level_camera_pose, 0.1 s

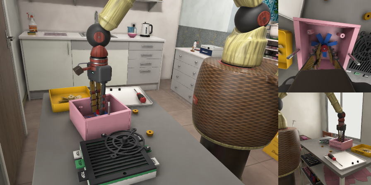R -132 359 697, 1 100 -1, 67 -1 -74, 25. Camera 434, 3 37 93, 100 -7 0
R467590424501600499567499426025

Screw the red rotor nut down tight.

R467590425500600500544500410040
